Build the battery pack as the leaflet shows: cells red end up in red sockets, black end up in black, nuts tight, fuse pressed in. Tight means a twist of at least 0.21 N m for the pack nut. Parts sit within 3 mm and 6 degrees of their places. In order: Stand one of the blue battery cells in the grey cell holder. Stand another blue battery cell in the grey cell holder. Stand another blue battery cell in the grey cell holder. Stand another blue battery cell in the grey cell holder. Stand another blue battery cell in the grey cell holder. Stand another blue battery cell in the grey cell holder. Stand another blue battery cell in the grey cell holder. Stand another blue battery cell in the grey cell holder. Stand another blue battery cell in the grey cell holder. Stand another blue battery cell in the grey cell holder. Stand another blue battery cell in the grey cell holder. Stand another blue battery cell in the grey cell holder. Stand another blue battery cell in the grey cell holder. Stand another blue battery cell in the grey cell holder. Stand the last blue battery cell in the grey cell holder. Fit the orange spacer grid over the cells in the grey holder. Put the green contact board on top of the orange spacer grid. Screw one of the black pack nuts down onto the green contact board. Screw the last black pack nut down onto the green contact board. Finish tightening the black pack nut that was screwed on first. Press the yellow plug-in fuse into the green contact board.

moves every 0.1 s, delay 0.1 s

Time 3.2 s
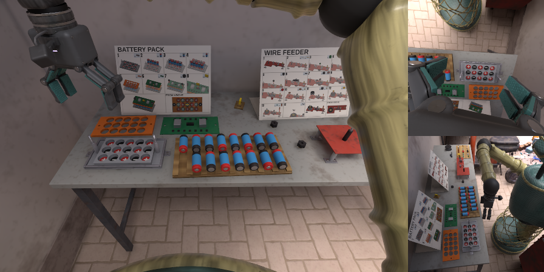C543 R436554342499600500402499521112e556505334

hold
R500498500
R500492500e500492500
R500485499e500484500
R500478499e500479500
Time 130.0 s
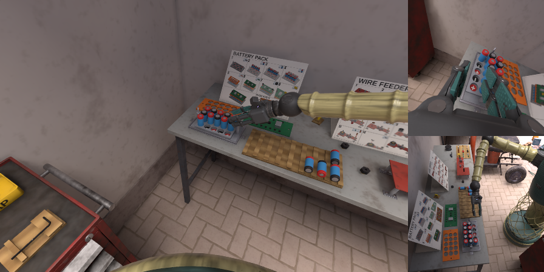C543 R538622411426560529531492595036e650544306

R545503468493472484500e504489491
R545502469498473482500e502486492
R545501470503473481500e503482489
R545500470506473481500e504479486
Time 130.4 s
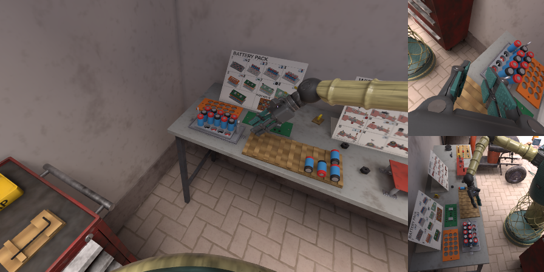C543 R558623397438578500490491599036e653538300

R545501470508473481500e505479483
R544501471509473481500e507480480
R545501471510474481500e508482478
R545500472510474481500e509482475
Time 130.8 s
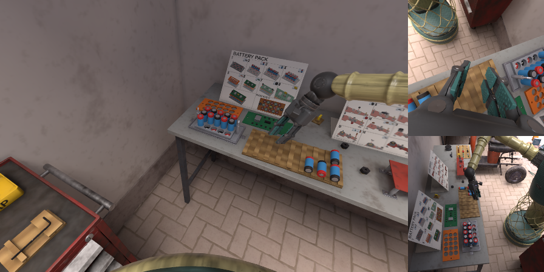C543 R575624386460591494455486588036e655532294

R545500471509473481500e509484474
R545503471509473481500e511486471
R543508473509475482500e512492472
R536517477507479484500e511498478
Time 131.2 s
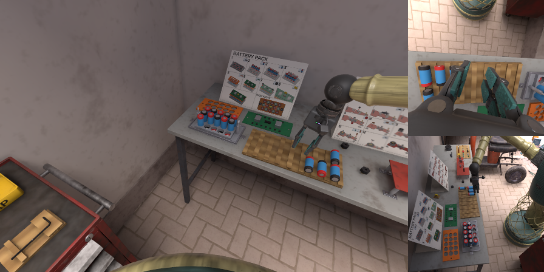C543 R594625374487599498422491562036e660526281

R527527483505483488500
R516535490503490493500
R507535495502495496500
R502526498e499508508
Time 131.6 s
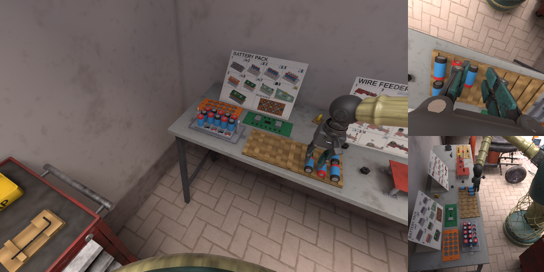C543 R604637368501600504410499544036e664527275

R500514500e500507505
R500506499e501503501
Re500501501
R499499500
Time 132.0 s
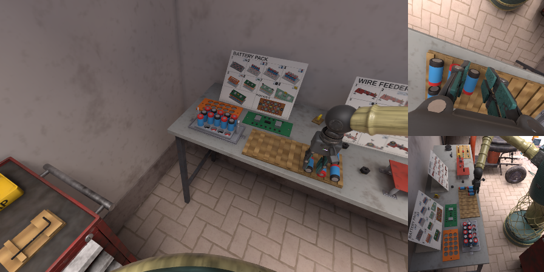C543 R604643368502600505410500543036e664530277

hold
hold
hold
R500505500500501500500
R501510501
